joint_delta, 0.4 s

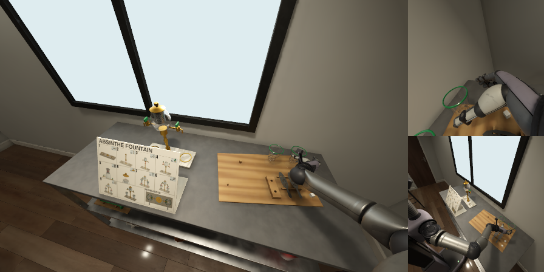R joints 81 73 73 88 7 60 4, 578 -505 162, 89 -17 -42, -19 -98 0, 81, tips 12 -11 103, 17 87 105, 3 89 105, -10 90 102. Torso joints 829. Base. Head 0 41. Camera 135 -3 690, 76 0 -66, 0 -100 0

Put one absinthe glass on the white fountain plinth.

R495496497492506513507500t500500500i500502500m501500500r500500500 B500500500
